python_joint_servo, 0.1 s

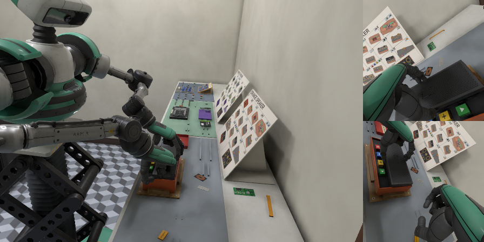R joints 103 84 -112 130 76 -42 10, 407 -215 929, 0 0 -100, 77 64 0, 10, tips 18 29 107, 18 64 108, 6 44 74, -10 41 66, -21 39 60. L joints 68 32 -89 122 20 -88 90, 425 -1 888, 12 -4 -99, -99 1 -12, 63, tips 15 -7 125, 24 -83 126, 7 -87 125, -10 -43 56, -22 -42 51. Torso joints 276. Base. Camera 453 -794 1347, 2 93 -37, 100 0 5
right.servo_j([1.806, 1.462, -1.960, 2.270, 1.318, -0.731, 0.176])
right.gripper.move(0.010)
right.move_thumb(0.018, 0.029, 0.107)
right.move_index(0.018, 0.064, 0.108)
right.move_middle(0.006, 0.044, 0.074)
right.move_ring(-0.010, 0.041, 0.066)
right.move_little(-0.021, 0.039, 0.060)
left.servo_j([1.195, 0.559, -1.557, 2.135, 0.346, -1.542, 1.578])
left.gripper.move(0.063)
left.move_thumb(0.015, -0.007, 0.125)
left.move_index(0.024, -0.083, 0.126)
left.move_middle(0.007, -0.087, 0.125)
left.move_ring(-0.010, -0.043, 0.056)
left.move_little(-0.022, -0.042, 0.051)
torso.move(0.276)
base.move(0.000, 0.000, 0.000)

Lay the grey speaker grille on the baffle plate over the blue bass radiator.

right.move_thumb(0.018, 0.030, 0.107)
right.move_index(0.018, 0.063, 0.107)
left.servo_j([1.196, 0.568, -1.531, 2.125, 0.405, -1.519, 1.552])
left.gripper.move(0.049)
left.move_thumb(0.014, -0.021, 0.125)
left.move_index(0.024, -0.078, 0.126)
left.move_middle(0.006, -0.077, 0.123)
left.move_ring(-0.011, -0.043, 0.056)
